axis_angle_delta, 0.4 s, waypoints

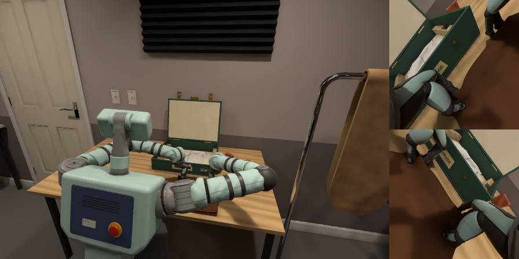R 500 -285 18, -18 -5 -98, 94 27 -19, 22, tips 13 22 105, 17 72 105, 3 41 106. L 512 -115 19, -19 2 -98, -98 8 19, 6, tips 12 -20 105, 19 -39 104, 3 -39 106. Base. Camera -382 -394 703, 90 22 -37, 24 -97 1

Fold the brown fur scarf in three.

right position: -0.2 -0.1 -0.7; rotation: -0.07 0.96 -0.28 0.9; gripper: 0.0; thumb: 0.2 2.4 -0.8; index: 0.0 -1.4 -0.1; middle: 0.1 -0.7 -0.4
left position: 0.1 0.0 -0.1; rotation: 0.54 -0.84 -0.02 0.5; gripper: 0.0; thumb: 0.2 -2.6 -0.8; index: -0.3 1.3 -0.7; middle: 0.2 0.9 -0.5
base: 0.0 -0.1 0.0
